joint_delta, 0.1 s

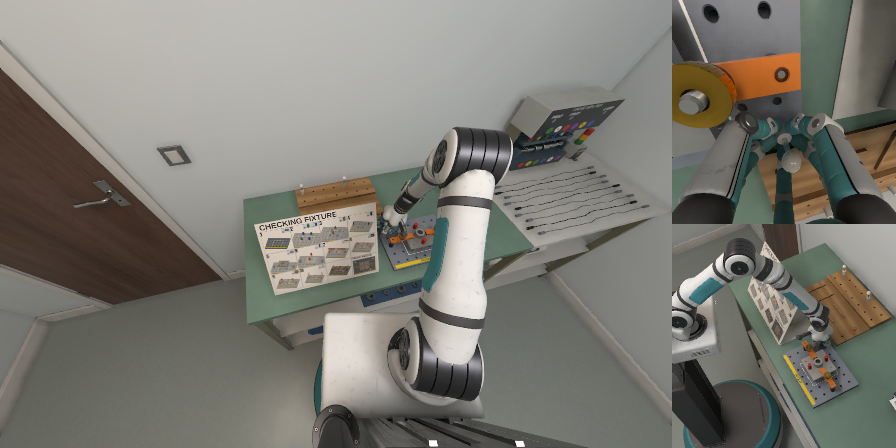R joints 10 46 103 25 33 -75, 588 -31 38, 4 22 -97, 70 68 19, 16, tips 0 -17 145, 15 -5 145, 10 12 146, -9 13 145, -16 -5 146. Torso joints 774. Base. Camera 16 187 861, 59 0 -81, 0 -100 0

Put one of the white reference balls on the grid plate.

R500501500500500500504t500497499i502499499m501502499r499502499l498499499 B500500500
